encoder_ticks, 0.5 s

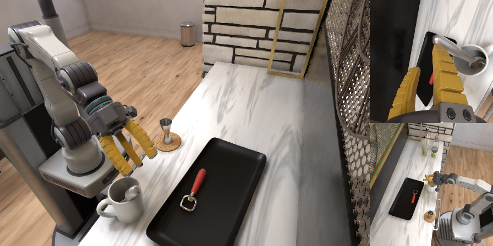R joints 20 -9 113 25 46, 468 -148 1090, 73 -26 -64, -67 -49 -56, 53. Torso joints 342. Camera 712 -431 1489, -32 71 -62, 92 39 -3
2276,1949,3335,2334,2575,53,342

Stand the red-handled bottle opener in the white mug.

2194,2015,3194,2536,2428,39,342
